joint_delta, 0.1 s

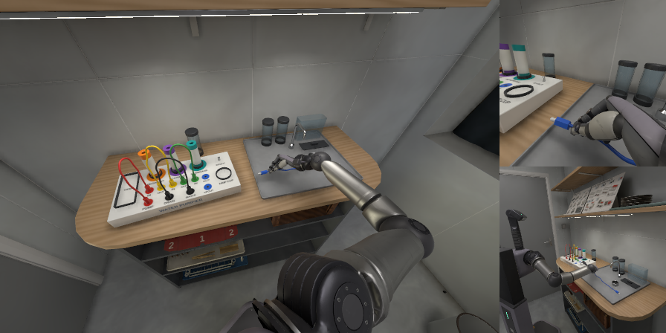R joints 124 118 55 96 -61 -42 1, 411 -456 902, 35 62 -70, 90 -43 7, 0, tips 13 35 105, 14 44 106, 5 37 53, -8 35 47. Torso joints 734. Base. Head -43 45. Camera 110 -58 1410, 52 -48 -70, -68 -74 0

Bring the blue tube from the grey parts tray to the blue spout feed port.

R550491522561488470382501t508546466i511456463m500500500r500501499 B500500500
